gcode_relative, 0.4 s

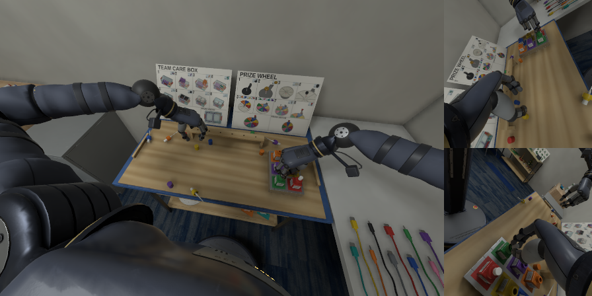R 456 -89 120, -1 4 -100, -47 88 4, 4, tips 14 36 124, 25 55 126, 7 55 125, -10 43 56, -22 42 51. L 430 279 193, 0 0 -100, -58 82 0, 33, tips 15 -23 124, 24 -71 125, 7 -71 125, -10 -40 66, -21 -39 60. Base. Head 23 53. Camera 118 29 626, 56 24 -79, 39 -92 0

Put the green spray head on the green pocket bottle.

T1 G91 G1 X-1.2 Y-0.1 Z-0.4 A-0.2 B0.0 C-31.7 S0.0
T2 G91 G1 X0.1 Y0.4 Z-0.4 A0.0 B0.0 C0.0 S33.6
